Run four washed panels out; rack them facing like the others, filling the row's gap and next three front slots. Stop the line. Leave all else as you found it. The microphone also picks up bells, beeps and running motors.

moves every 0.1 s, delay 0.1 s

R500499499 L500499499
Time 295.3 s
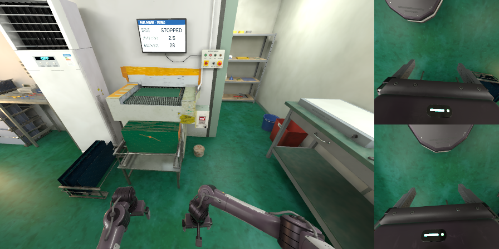C535 R512702303500600500400500494110e579616272 L437686309500600500400500494110e444633218 E497534

B501499501
B504496504
B508491509
B513486513
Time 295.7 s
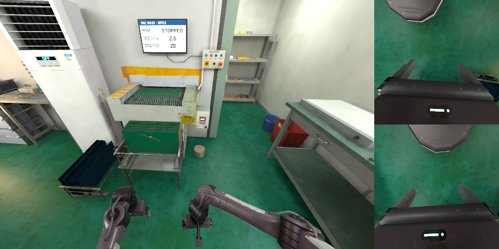C535 R512702303500600500400500494110e579616272 L438686309500600500400500494110e445633218 E497534

B517482517
B521478521
R501500500 B524475526
B528471530
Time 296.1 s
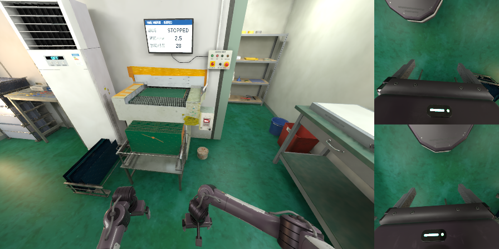C535 R512702303500600500400500494110e578616270 L437686309500600500400500494110e443633218 E497534

B531468533
B534465535
B538462538
B541458542
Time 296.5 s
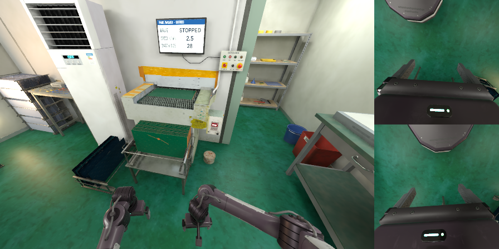C535 R512702303500600500400500494110e578616269 L437686309500600500400500494110e443633217 E497534

B543456545
B545455547
B548453548
B549451549
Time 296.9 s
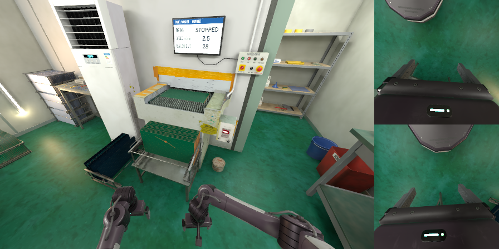C535 R512702303500600500400500494110e577616269 L437686309500600500400500494110e442633217 E497534

B550450551
B551450552
B551450552
B551449552
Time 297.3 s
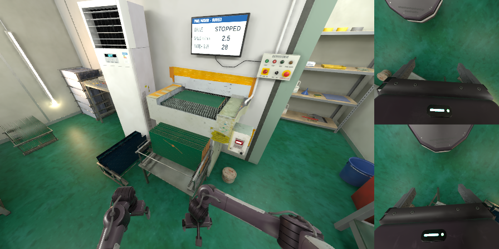C535 R512702303500600500400500494110e577616268 L437686309500600500400500494110e441633217 E497534

B551449552
B550450552
B549451551
B548452549
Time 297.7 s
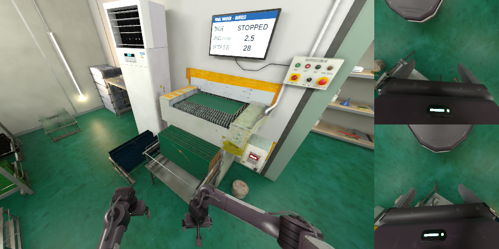C535 R512702303500600500400500494110e577616268 L437686309500600500400500494110e441633216 E497534

B547454547
B544456545
B541458543
B539460541
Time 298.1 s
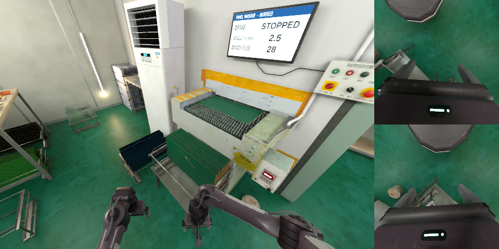C535 R512702303500600500400500494110e577616268 L437686308500600500400500494110e442633216 E497534

B536463538
B533466534
B530470530
B526473527
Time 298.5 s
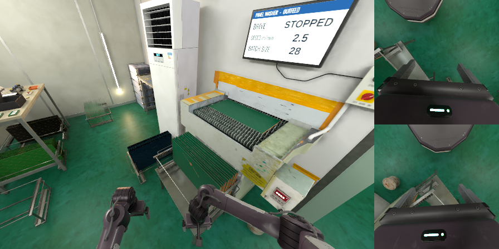C535 R512702303500600500400500494110e577616269 L437686308500600500400500494110e442633217 E497534

L499500499 B522477523
B518481519
B514485515
B510489511
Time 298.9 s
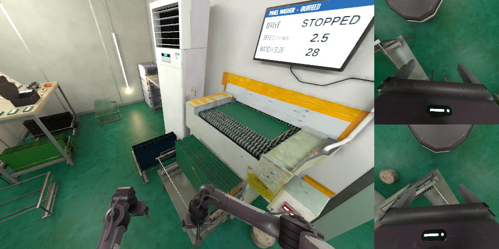C535 R512702303500600500400500494110e578616270 L437686308500600500400500494110e443633217 E497534

B506493507
hold
hold
hold
